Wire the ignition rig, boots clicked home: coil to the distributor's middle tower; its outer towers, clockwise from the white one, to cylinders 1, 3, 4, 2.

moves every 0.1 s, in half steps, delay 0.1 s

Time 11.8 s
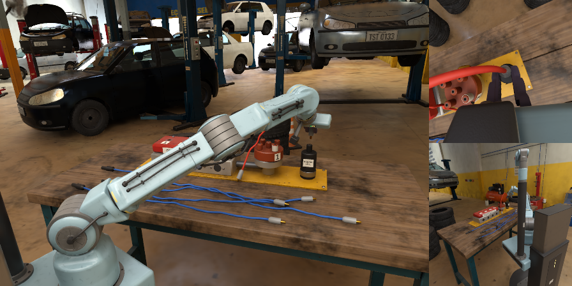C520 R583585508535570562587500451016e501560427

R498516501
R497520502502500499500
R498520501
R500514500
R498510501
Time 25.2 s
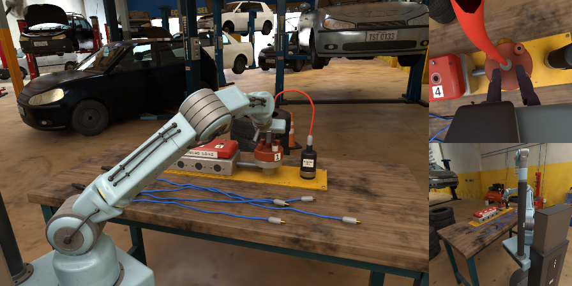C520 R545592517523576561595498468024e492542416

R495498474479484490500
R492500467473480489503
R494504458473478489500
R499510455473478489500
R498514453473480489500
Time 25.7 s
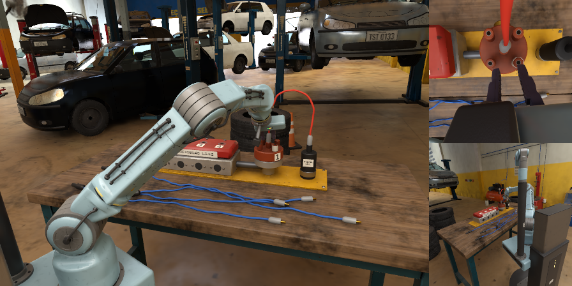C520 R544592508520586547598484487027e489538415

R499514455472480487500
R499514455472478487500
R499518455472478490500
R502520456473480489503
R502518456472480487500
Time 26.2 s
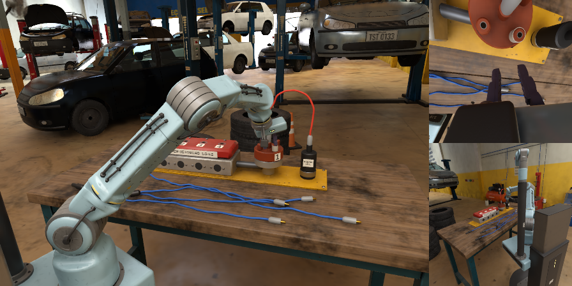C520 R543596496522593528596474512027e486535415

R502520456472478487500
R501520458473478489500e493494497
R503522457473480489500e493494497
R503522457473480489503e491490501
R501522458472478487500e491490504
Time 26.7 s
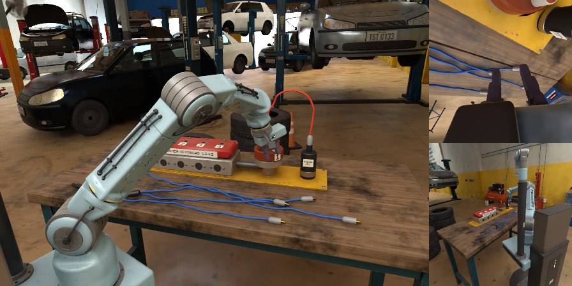C520 R544601485529595510588470536030e484533414

R502522460472478487500
R504524459473480489500
R504524459473480489500
R503524462472480487500
R502524463472478487500
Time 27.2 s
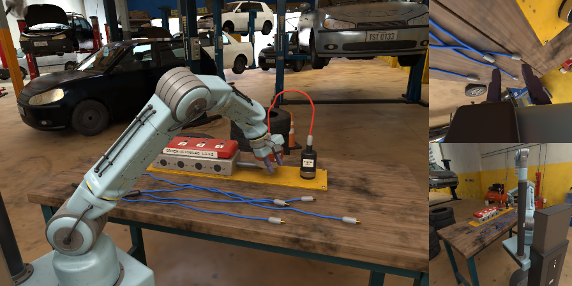C520 R545607473539592492575473560033e481530415

R503528462473478489500
R505528461473480489500
R504528466473480489500
R503528469472478487500
R503530472472478487500
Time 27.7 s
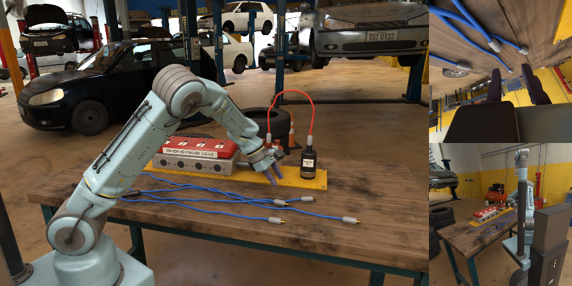C520 R546615462553582477557486581033e479529419

R502528477473480489500
R503524486477484491500e507508514
R502518492483486492500
hold
R499502498497498499500
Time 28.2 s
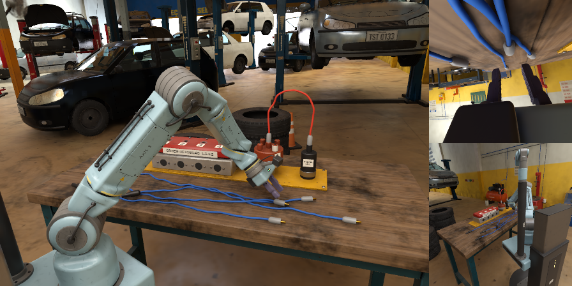C520 R546622458564571471542499591033e480530423

R500500500
hold
hold
hold
R506512508501502502495
R508524516502502503494
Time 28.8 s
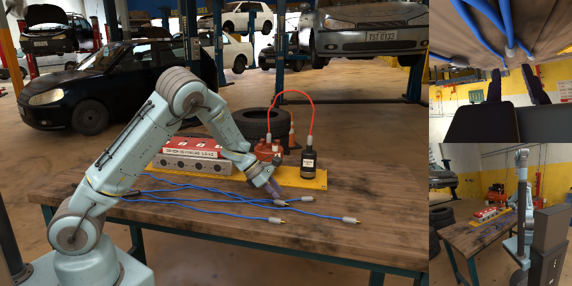C520 R546622458564571471542500591033e480530423

R506526513501500504500
R501522504501500502497
R496512493
R493504486
R492502484
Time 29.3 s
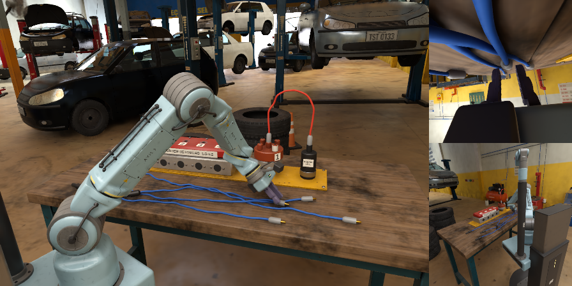C520 R547627459562573471543500590024e483533424

R492508488
R496514493
R497518495498500501497
R498520497
R499514496498500504476
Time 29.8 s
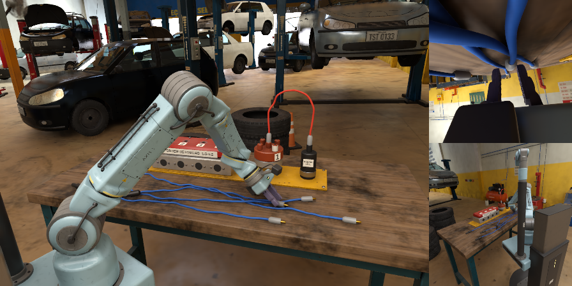C520 R546628457563572472542498591024e483533424

hold
hold
hold
hold
hold
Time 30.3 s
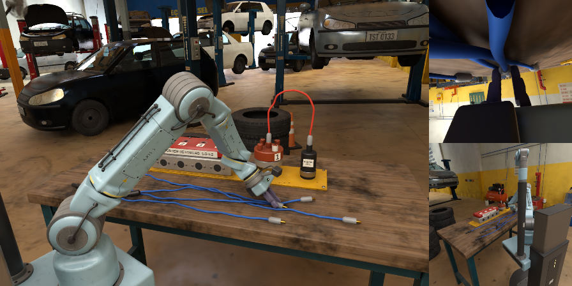C520 R546629457562573471542500591016e483534424

hold
hold
R500500500507508503500
R498490504516514502500
R496478512521520503500
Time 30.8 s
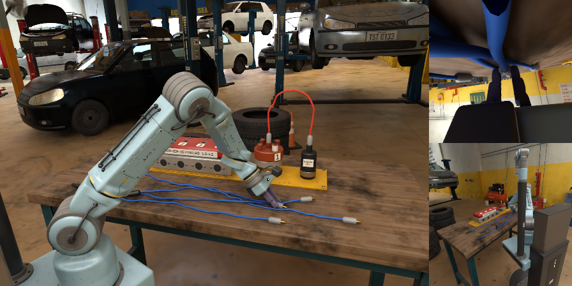C520 R546629457561574471545498590016e483534423

R496466519527524504500e496490476
R494462528528524506500
R491462530528524506500
R490464535527524504500
R492464539528526503500
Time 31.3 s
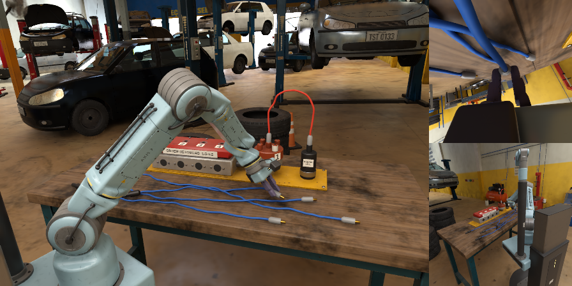C520 R544621463553582478562480576016e481531419

R492464539528524503500
R490466540528524506500
R492468542528524506500
R494468542527524504500
R492468542527524504500
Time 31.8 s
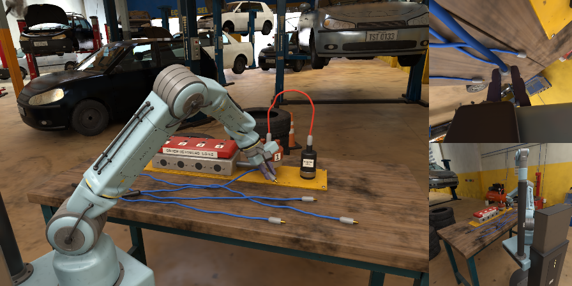C520 R542611474546588489579465551016e480529418

R492468542529524505500e502502496
R493470543529526505500e505504497
R494470542527526504500
R495470547527524504500
R495470547527524504500
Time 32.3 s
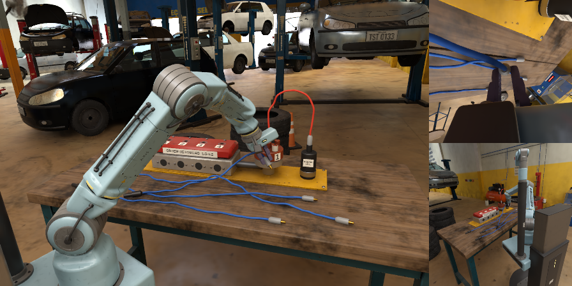C520 R540602487542591504589458517016e479529418

R494472545528524506500
R495472547529524505500
R497472545528524503500
R496474548527524504500
R496474548527524504500
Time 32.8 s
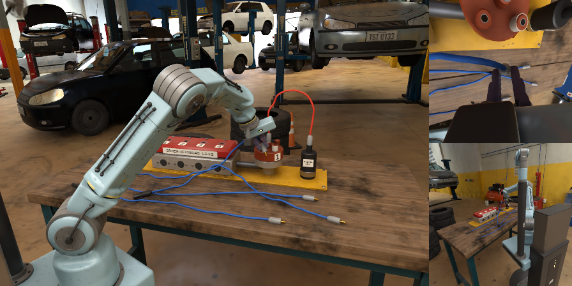C520 R538594500541589518591461485016e479529421

R499474549528524503500
R499476549529524505500e504508514
R502478549528526506500e505510516
R504480550527526504500e504508521
R503482551527524504500
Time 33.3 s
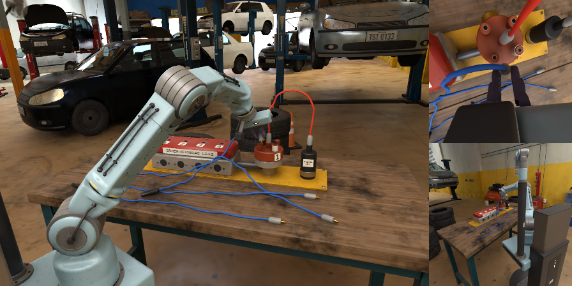C520 R539587513544584531585472455016e480531426

R505488552529524505500
R510492551529524505500
R514498546527524504500
R517506539527524504500
R516508528524522503500
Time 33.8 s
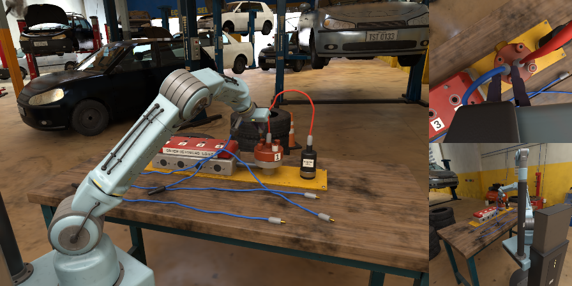C520 R541585527550576542573490432016e481534433

R511508517518516502500
R504504507510508501500
R501502502
hold
hold
